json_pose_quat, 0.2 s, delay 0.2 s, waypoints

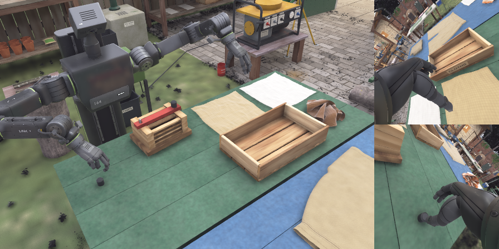R 464 -215 84, 0 0 -100, 82 57 0, 44, tips 13 11 105, 20 67 105, 5 67 105, -9 33 56, -18 33 50. L 477 454 251, 0 -1 -100, -98 -21 0, 81, tips 13 10 103, 18 -89 104, 3 -90 105, -11 -90 102, -24 -88 86. Base. Camera 1329 -387 858, -67 44 -60, 59 80 -6
{"right": {"position": [0.464, -0.215, 0.084], "rotation": [0.002, -0.462, -0.887, -0.001], "gripper": 0.044, "thumb": [0.013, 0.011, 0.105], "index": [0.020, 0.067, 0.105], "middle": [0.005, 0.067, 0.105], "ring": [-0.009, 0.033, 0.056], "little": [-0.018, 0.033, 0.050]}, "left": {"position": [0.477, 0.454, 0.251], "rotation": [0.003, 0.777, -0.629, 0.002], "gripper": 0.081, "thumb": [0.013, 0.010, 0.103], "index": [0.018, -0.089, 0.104], "middle": [0.003, -0.090, 0.105], "ring": [-0.011, -0.090, 0.102], "little": [-0.024, -0.088, 0.086]}, "base": [0.000, 0.000, 0.000]}

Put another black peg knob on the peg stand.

{"right": {"position": [0.465, -0.231, 0.052], "rotation": [0.000, -0.462, -0.887, 0.000], "gripper": 0.043, "thumb": [0.013, 0.012, 0.105], "index": [0.020, 0.068, 0.105], "middle": [0.006, 0.067, 0.105]}, "left": {"position": [0.477, 0.455, 0.251]}}
